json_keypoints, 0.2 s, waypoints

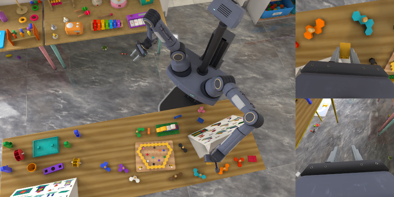R 216 -504 945, 66 -30 -68, -42 -91 0, 42. L 480 440 841, 0 0 -100, 63 -78 0, 31. Base. Camera 1012 249 2579, -33 -24 -91, -64 77 2
{"right": {"points": [136.2, -467.6, 1027.4, 228.9, -475.7, 945.4, 202.8, -532.4, 945.3]}, "left": {"points": [479.5, 440.5, 960.8, 495.5, 420.5, 840.9, 463.5, 460.0, 840.8]}, "base": [0.0, 0.0, 0.000]}

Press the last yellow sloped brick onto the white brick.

{"left": {"points": [479.5, 439.6, 1013.0, 485.0, 431.0, 893.0, 473.9, 447.6, 893.0]}, "base": [-0.1, 0.2, 0.000]}
